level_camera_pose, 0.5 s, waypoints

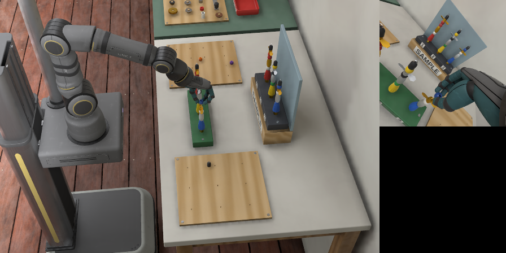R 6 1118 1125, 0 100 0, 100 0 8, 10, tips 12 28 104, 20 49 106, 5 51 105. Base. Camera 1286, -2 74 67, 100 3 0
R501780531500600500600500508010t500500500i500500500m500500500 B500500500

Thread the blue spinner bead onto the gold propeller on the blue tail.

R501783531500600500600500508006t501503499i500499500m500499500
